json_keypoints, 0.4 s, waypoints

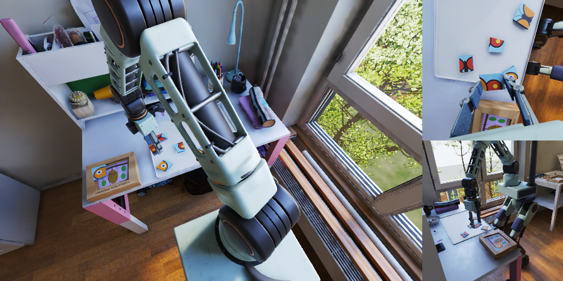R 471 169 84, -5 -4 -100, -90 -42 7, 57. Base. Head -22 55. Camera -13 108 728, 53 -21 -82, -37 -93 0
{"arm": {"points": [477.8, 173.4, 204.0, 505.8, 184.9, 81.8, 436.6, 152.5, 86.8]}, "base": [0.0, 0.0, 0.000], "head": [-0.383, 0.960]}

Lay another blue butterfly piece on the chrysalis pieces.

{"arm": {"points": [442.9, 263.2, 203.2, 469.9, 267.9, 80.6, 397.5, 253.7, 86.5]}, "base": [0.0, -0.1, 0.000]}
